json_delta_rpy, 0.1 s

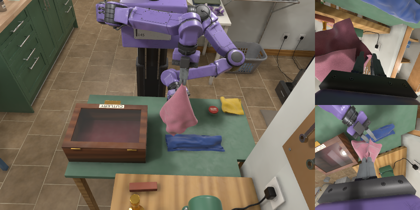R 540 128 362, 18 0 -98, 21 98 4, 3. L 547 164 181, 92 34 -21, -35 94 0, 22. Base. Camera 1200 9 931, -68 2 -73, -1 100 4

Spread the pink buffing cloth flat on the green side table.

{"right": {"grip": 0.04}}
